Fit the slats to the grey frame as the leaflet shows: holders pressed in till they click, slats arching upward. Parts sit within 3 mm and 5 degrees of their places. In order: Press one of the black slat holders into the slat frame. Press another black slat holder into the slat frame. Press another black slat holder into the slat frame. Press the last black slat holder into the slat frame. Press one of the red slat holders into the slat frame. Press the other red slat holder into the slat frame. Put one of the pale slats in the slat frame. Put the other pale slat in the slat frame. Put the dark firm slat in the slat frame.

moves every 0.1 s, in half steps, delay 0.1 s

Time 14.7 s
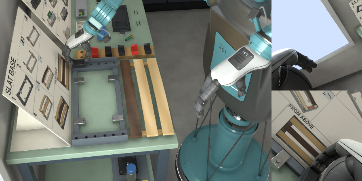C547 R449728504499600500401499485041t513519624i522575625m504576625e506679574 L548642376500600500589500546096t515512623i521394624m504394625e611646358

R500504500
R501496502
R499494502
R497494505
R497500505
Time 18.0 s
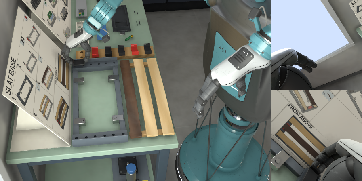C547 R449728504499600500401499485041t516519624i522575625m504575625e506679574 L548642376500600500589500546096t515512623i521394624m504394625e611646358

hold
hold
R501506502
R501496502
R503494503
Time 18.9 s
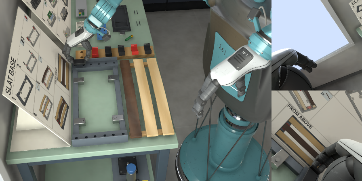C547 R450727505500600500401500485041t516519624i522575625m504575625e507678575 L548642376500600500589500546096t515512623i521394624m504394625e610646358

R500516500
R501516502
hold
hold
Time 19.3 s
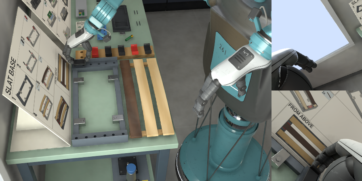C547 R450728505499600499401499485041t515519624i522575625m504575625e507678575 L548642376500600500589500546096t515512623i521394624m504394625e610646358

hold
R501506502
R501498502
R498496501
R496498499
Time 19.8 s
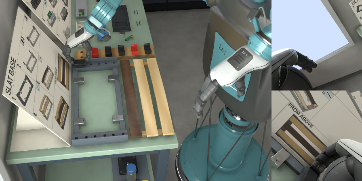C547 R450727505500600500401500485041t515519624i522575625m504576625e507678575 L547642376500600500589500546096t515512623i521394624m504394625e610646358

hold
R498500499
hold
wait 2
R500500500500504500500
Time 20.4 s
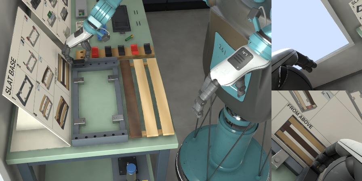C547 R449727505500600500401500485041t515519624i522575625m504576625e506678575 L548642376500600500589500546096t515512623i521394624m504394625e610646358

R500500500500506500500
R500502500
R500504500
R500508500
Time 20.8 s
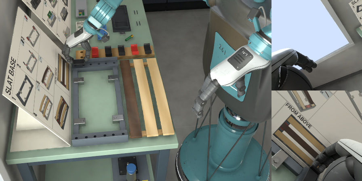C547 R449728505500600500401500488041t515519624i522575625m504576625e506678574 L547642376500600500589500546096t515512623i521394624m504394625e610646358

R500508500
R500510500
R500512500
hold
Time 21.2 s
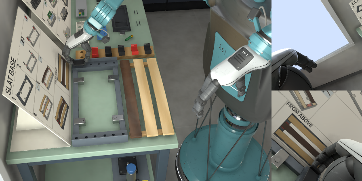C547 R449729505499600500401499488041t515519624i522575625m504576625e506679574 L548642376500600500589500546096t515512623i521394624m504394625e610646358

hold
hold
R498516501
R500524500
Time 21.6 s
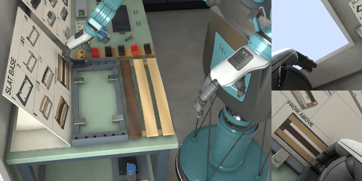C547 R449729505499600500401499488041t515519624i522575625m504575625e506679574 L548642376500600500589500546096t515512623i521394624m504394625e610646358

R500530500
R499532502
R499528502
hold
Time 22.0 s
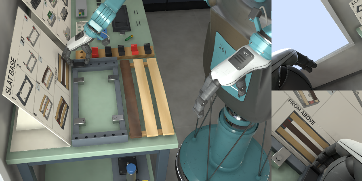C547 R449731505499600499401499488041t514519624i522575625m504575625e507680574 L548642376500600500589500546096t515512623i521394624m504394625e610646358

hold
R500512500t504533490i499479495m501489497
R500502500t501512498i500493499m500496499
R500500500t500499500i500501500m500501500
R500498500t500499500i500501500
